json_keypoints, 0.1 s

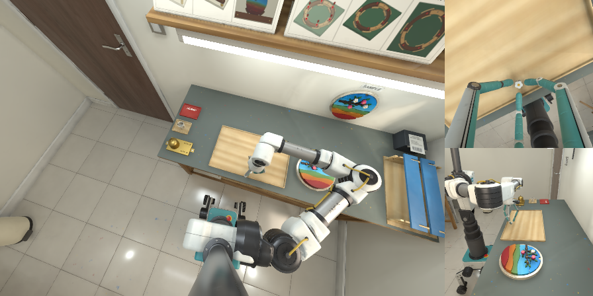R 382 -119 31, 0 0 -100, -92 -40 0, 30, tips 0 -21 199, 18 10 199, -19 11 199. Base. Camera 148 3 945, 35 7 -93, 18 -98 0
{"arm": {"points": [382.5, -119.1, 151.4, 405.1, -109.0, 31.4, 359.6, -128.7, 31.4], "thumb": [0.0, -21.3, 199.3], "index": [18.1, 10.3, 199.2], "middle": [-18.5, 10.9, 199.1]}, "base": [0.0, 0.0, 0.000]}

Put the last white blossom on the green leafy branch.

{"arm": {"points": [382.7, -118.3, 138.4, 402.3, -109.4, 18.3, 362.6, -126.6, 18.4], "thumb": [0.0, -16.3, 199.3], "index": [13.6, 7.8, 199.1], "middle": [-15.0, 8.4, 199.1]}, "base": [0.0, 0.1, 0.000]}
